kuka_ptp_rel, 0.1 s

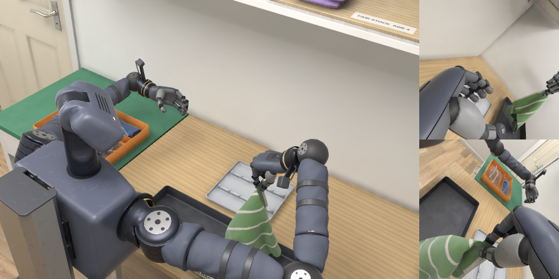R joints 102 81 -78 109 135 -84 -58, 397 -294 293, 9 11 -99, -4 99 11, 0, tips 15 39 125, 16 53 126, 6 45 62, -10 43 56, -22 42 51. L joints 57 39 -40 64 138 -81 8, 572 167 251, -59 -80 -9, -80 60 0, 52, tips 15 -13 125, 21 -80 125, 4 -81 125, -13 -81 122, -28 -83 109. Torso joints 620. Camera -444 -703 1183, 64 45 -62, 60 -80 5

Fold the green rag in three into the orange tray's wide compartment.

R: PTP_REL {A1 0.58, A2 -2.08, A3 0.68, A4 -0.66, A5 0.58, A6 -0.22, A7 2.52}
R: GRIP(0.2)
L: GRIP(52.5)
